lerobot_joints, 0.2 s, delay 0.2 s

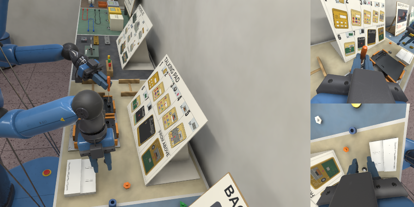R joints 22 -6 127 0 -112 70, 382 -338 79, 14 -6 -99, -99 3 -15, 29. L joints -8 -26 125 51 -47 -55, 419 36 130, 65 -68 -34, -72 -69 -1, 13. Torso joints 669. Base. Camera 366 -818 667, 25 77 -58, 97 -22 12
{"right_j1.pos": 22.1, "right_j2.pos": -6.0, "right_j3.pos": 126.9, "right_j4.pos": 0.0, "right_j5.pos": -111.9, "right_j6.pos": 69.6, "right_grip.pos": 31, "left_j1.pos": -8.5, "left_j2.pos": -25.9, "left_j3.pos": 125.3, "left_j4.pos": 51.5, "left_j5.pos": -47.0, "left_j6.pos": -55.4, "left_grip.pos": 14, "t1.pos": 668.8, "forward.pos": 0.0, "left.pos": 0.0, "turn_left.pos": 0.0}

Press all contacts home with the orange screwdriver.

{"right_j1.pos": 22.1, "right_j2.pos": -6.0, "right_j3.pos": 126.8, "right_j4.pos": 0.0, "right_j5.pos": -111.8, "right_j6.pos": 69.6, "right_grip.pos": 31, "left_j1.pos": 2.2, "left_j2.pos": -28.0, "left_j3.pos": 126.3, "left_j4.pos": 58.9, "left_j5.pos": -54.9, "left_j6.pos": -64.5, "left_grip.pos": 0, "t1.pos": 669.0, "forward.pos": -0.2, "left.pos": -0.1, "turn_left.pos": 0.0}
